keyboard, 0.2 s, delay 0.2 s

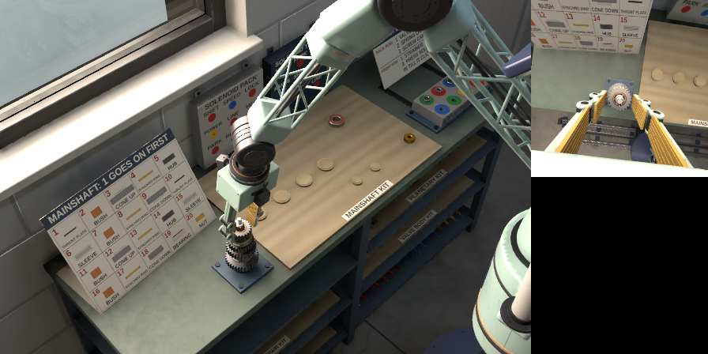R -88 1343 1072, -12 98 13, 73 0 68, 64. Camera 1531, -1 74 68, 100 2 0

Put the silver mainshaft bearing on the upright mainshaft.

> r15 z7
